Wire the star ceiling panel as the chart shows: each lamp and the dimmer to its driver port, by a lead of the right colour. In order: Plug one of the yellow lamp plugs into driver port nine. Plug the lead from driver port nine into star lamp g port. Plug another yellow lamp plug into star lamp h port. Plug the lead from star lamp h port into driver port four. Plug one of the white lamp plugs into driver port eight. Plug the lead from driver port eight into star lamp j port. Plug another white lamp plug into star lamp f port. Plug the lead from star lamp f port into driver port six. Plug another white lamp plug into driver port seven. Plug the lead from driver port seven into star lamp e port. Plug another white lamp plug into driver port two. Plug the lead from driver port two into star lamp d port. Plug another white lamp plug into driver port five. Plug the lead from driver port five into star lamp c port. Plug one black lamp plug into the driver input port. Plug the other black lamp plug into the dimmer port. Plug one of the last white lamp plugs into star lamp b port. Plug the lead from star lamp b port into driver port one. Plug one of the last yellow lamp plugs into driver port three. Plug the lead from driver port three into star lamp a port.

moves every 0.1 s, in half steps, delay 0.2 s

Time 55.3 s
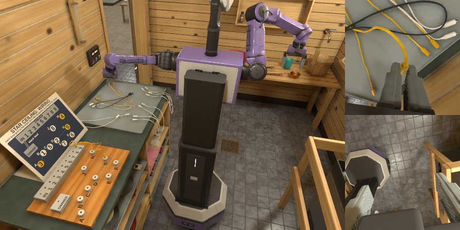C537 R687662590500600500596500473094e610578573 L390712617475596513407480471011e484672636

L503498327455510490500
L503498327455510490500e446516474
L502500324455510490500e446524468
L501500326455510490500e447530462
L501498326456510488500e446532455
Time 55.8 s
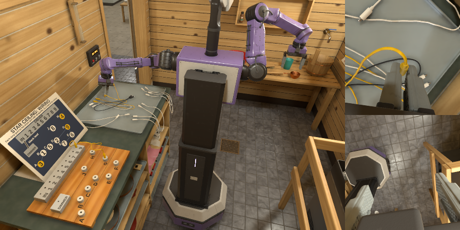C537 R687662590500600500596500473094e611578573 L391712582481597485404479484011e474673633

L503498327457510489500e447532452
L503496327458510487500e448534446
L503498327458508487500
L501498328456508486500
L501498328456508486500
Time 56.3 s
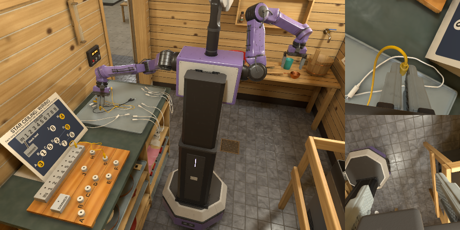C537 R687662590500600500596500473094e611578573 L392712547487590459401484496011e463679624

L500502330458510487500
L501518336460508485500
L502536351462508486500e480546422
L503550386472506490500
L500550424479504493500
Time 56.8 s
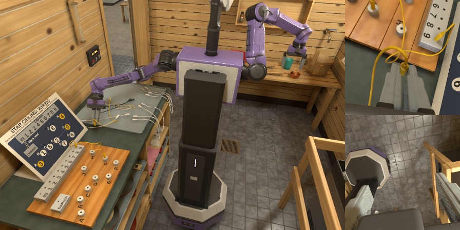C537 R687662590500600500596500473094e611578573 L392715510494575434400497505011e452687607

L500536461
L500520484
hold
hold
hold
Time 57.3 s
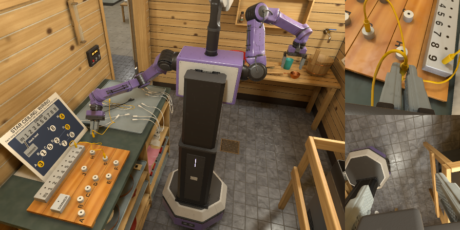C537 R687662590500600500596500473094e611578573 L392722500495568427400500507011e453692601

hold
L485502484
L470506467
L461512453
L461522444
